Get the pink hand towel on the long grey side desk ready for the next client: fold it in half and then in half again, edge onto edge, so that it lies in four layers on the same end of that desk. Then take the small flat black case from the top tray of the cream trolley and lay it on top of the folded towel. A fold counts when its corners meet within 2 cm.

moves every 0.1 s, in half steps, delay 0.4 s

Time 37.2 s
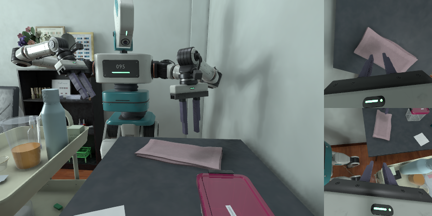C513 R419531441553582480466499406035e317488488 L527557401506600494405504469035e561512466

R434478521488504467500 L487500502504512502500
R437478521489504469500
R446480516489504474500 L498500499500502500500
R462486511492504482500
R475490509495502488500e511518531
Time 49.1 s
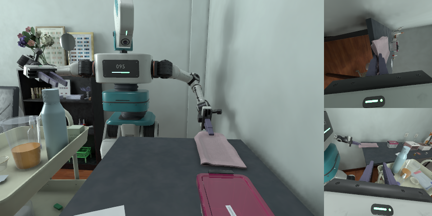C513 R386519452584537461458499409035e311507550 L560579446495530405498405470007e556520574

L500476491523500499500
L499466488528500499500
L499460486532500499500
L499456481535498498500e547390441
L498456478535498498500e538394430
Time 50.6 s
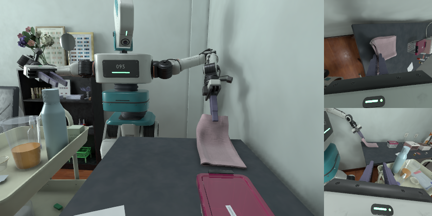C513 R386519452584537461458499409035e311507550 L559555431497584445495445417007e577483540

L498498444527500496500e475584360
L496508444527500496500e460560367
L495516443525500495500e452536381
L496518452521500495500
L497512467514500496500
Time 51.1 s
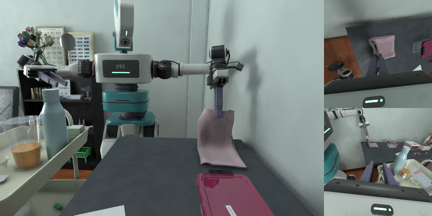C513 R386519452584537461458499409035e311507550 L557548416497596472492472404007e580507500

L501506482
hold
hold
L502500501501500498500
hold
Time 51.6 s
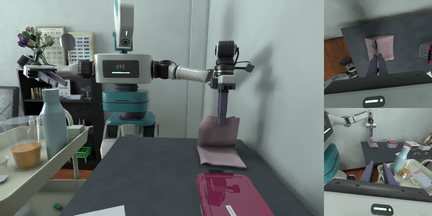C513 R386519452584537461458499409035e311507550 L556551404499599490492490401007e570512479

hold
hold
hold
hold
hold
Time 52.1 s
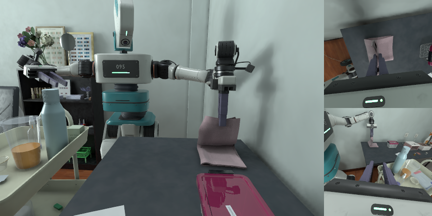C513 R386519452584537461458499409035e311507550 L556551403500600490492490401007e570512478

hold
L499508493506500501500
L498520483513502500500
L496532473519502499500
L496538469522502498500
L497542467519502499500
L498548470514502499500
L498550474510502498500
L499546477505502498500
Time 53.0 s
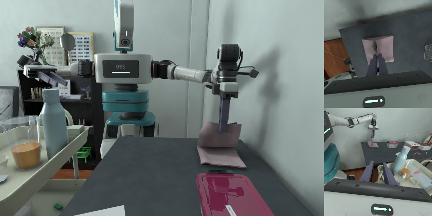C513 R386519452584537461458499409035e311507550 L556556399500600500491500400007e565513471

L501538482
L500530487
L501516494
hold
hold
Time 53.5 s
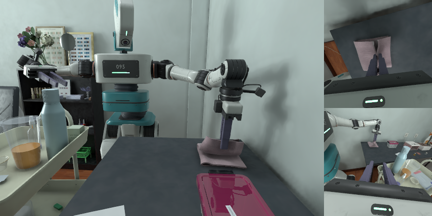C513 R386519452584537461458499409035e311507550 L555569392500599511489511401007e552513459

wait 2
L498496495
L498494492
L497500489
L499506493500500500533
L500504496
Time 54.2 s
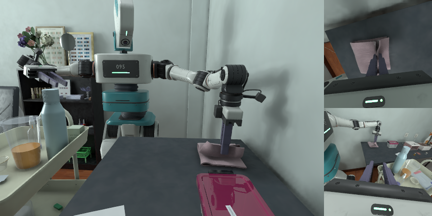C513 R386519452584537461458499409035e311507550 L555571390500599511489511401007e550514458

hold
hold
hold
hold
hold
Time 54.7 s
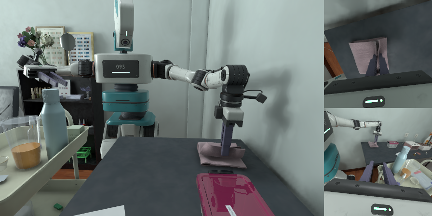C513 R386519452584537461458499409035e311507550 L555572388500599511489510401020e548513456

hold
L499500497
L498498492496500500500
L496494482491500500500
L496492478488498501500
L494490477488496501500
L493486478487496500500
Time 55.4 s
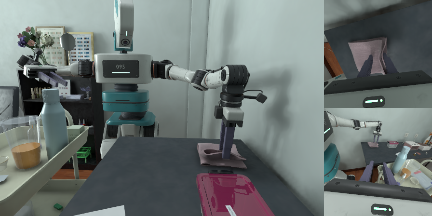C513 R386519452584537461458499409035e311507550 L555571388500599510489510401040e548513456

L490474481487496500500
L488456493488496501500
L485438508493496501500
L482430525497494501500
L478430533499490502500
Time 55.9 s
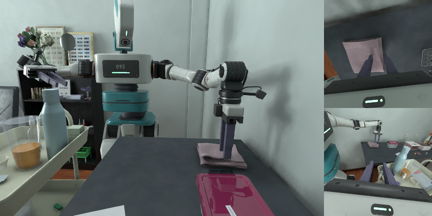C513 R386519452584537461458499409035e311507550 L553569383500600500491500400040e549513457

L478438541499488502500e528480520
L479450543502490501500e528478524
L485466537504492502500e521476516
L489478524504494502500e514478512
L495490513e508486506
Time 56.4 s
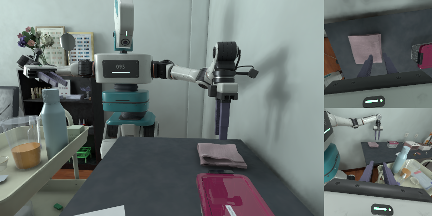C513 R386519452584537461458499409035e311507550 L549553386500600494497494400040e555511461

hold
L500500500
hold
L500500500500500500503
L501504498500494500500
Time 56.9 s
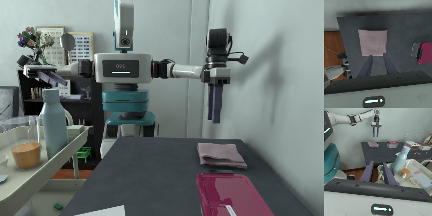C513 R386519452584537461458499409035e311507550 L545544394500600495504495400040e560506465

L502506496500488500507
L503510495502480501500e498498499
L505514496502472501513e500496500
L506516494500468500500e500500500
L508516493499466502505e497508496
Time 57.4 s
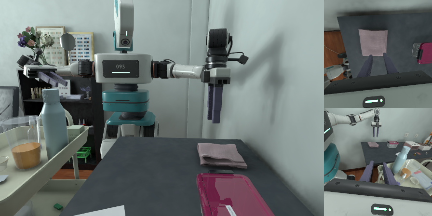C513 R386519452584537461458499409035e311507550 L545545394500600495507495400040e560506465

L508516493501464503500e496508498
L506518494502464501506
L504516493500464500500
L506516492500464500506
L506516492502464501500
